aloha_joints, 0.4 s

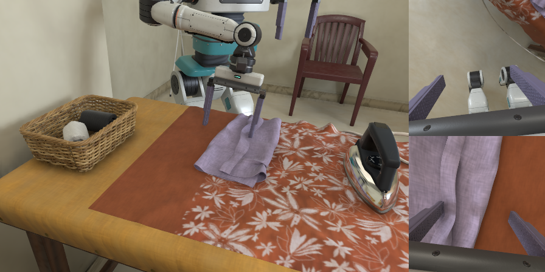R joints 80 37 -90 75 -105 87 84, 561 -281 26, 4 -16 -99, -70 -71 9, 128. L joints 106 30 -83 111 108 -98 83, 372 86 238, 0 0 -100, 0 -100 0, 128. Torso joints 242. Camera 1202 -699 409, -77 41 -48, 45 89 4
[1.852, 0.519, -1.455, 1.932, 1.893, -1.718, 1.451, 1.00, 1.396, 0.641, -1.563, 1.314, -1.837, 1.512, 1.473, 1.00, 0.242]

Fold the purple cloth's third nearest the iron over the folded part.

[1.853, 0.518, -1.456, 1.931, 1.893, -1.718, 1.451, 1.00, 1.414, 0.737, -1.591, 1.427, -1.819, 1.506, 1.492, 1.00, 0.242]
